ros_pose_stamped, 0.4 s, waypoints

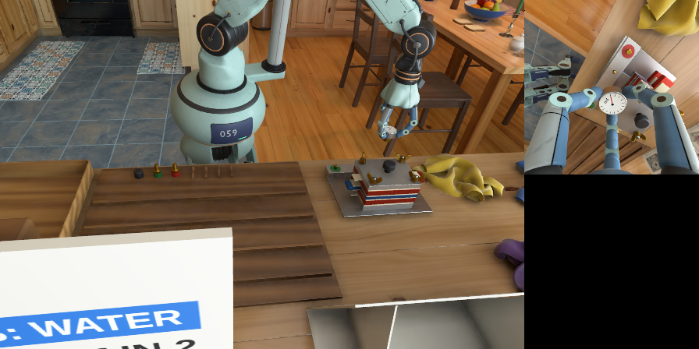R 391 345 157, -1 0 -100, 98 -19 -1, 35, tips 0 -24 146, 22 13 146, -23 14 146. Base. Camera 1040 -329 681, -70 32 -63, 38 92 5
pose: {position: {x: 0.3913, y: 0.3449, z: 0.1572}, orientation: {x: -0.770, y: -0.638, z: 0.003, w: 0.002}}
gripper: {position: 0.0351}
thumb: {thumb_x: 0.0000, thumb_y: -0.0237, thumb_z: 0.1463}
index: {index_x: 0.0222, index_y: 0.0132, index_z: 0.1460}
middle: {middle_x: -0.0232, middle_y: 0.0140, middle_z: 0.1460}
base: {forward: 0.0000, left: 0.0000, turn_left: 0.000}

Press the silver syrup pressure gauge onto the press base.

pose: {position: {x: 0.3942, y: 0.3530, z: 0.0996}, orientation: {x: -0.770, y: -0.638, z: -0.001, w: 0.003}}
gripper: {position: 0.0205}
thumb: {thumb_x: 0.0000, thumb_y: -0.0060, thumb_z: 0.1384}
index: {index_x: 0.0016, index_y: 0.0012, index_z: 0.1353}
middle: {middle_x: -0.0023, middle_y: 0.0012, middle_z: 0.1352}
base: {forward: 0.0000, left: 0.0001, turn_left: 0.000}
